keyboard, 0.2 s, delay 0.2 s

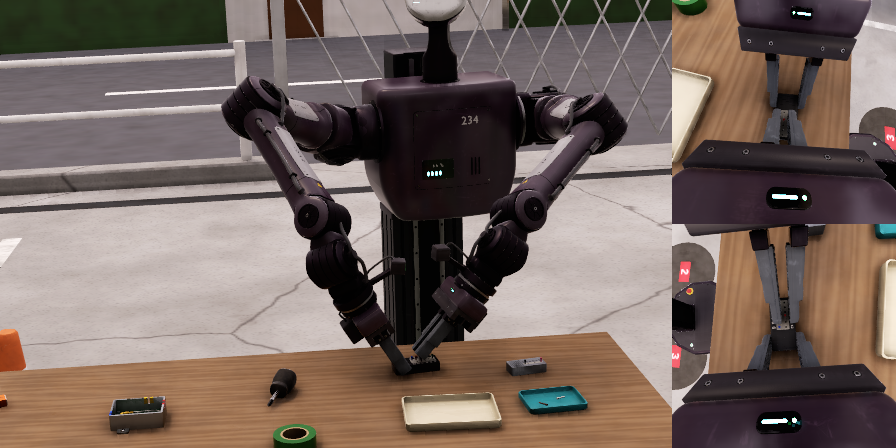R 73 713 1722, 50 86 9, 19 0 -98, 34. L 112 693 1725, -66 74 -13, -19 0 98, 9. Camera 730, -1 26 96, 100 4 0

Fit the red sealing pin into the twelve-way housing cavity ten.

R> x34 L> a1 r2 w2 i1 l6
